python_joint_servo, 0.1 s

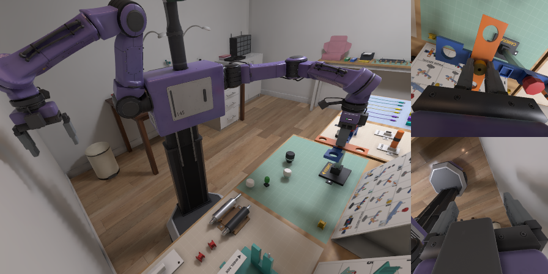R joints 170 -20 -71 128 41 -82 -55, 204 -487 397, 0 0 -100, 0 -100 0, 94. L joints 97 62 86 84 -49 -113 83, 551 390 250, 0 -1 -100, -41 91 -1, 26. Torso joints 788. Base. Camera 850 -295 682, -77 36 -53, 48 87 -10
right.servo_j([2.963, -0.350, -1.246, 2.230, 0.708, -1.425, -0.956])
right.gripper.move(0.094)
left.servo_j([1.695, 1.084, 1.501, 1.466, -0.861, -1.974, 1.454])
left.gripper.move(0.026)
torso.move(0.788)
base.move(0.000, 0.000, 0.000)

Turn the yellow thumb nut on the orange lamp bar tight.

right.servo_j([2.961, -0.348, -1.245, 2.234, 0.708, -1.418, -0.960])
left.servo_j([1.617, 1.087, 1.600, 1.467, -0.879, -2.008, 0.852])
left.gripper.move(0.000)
torso.move(0.790)
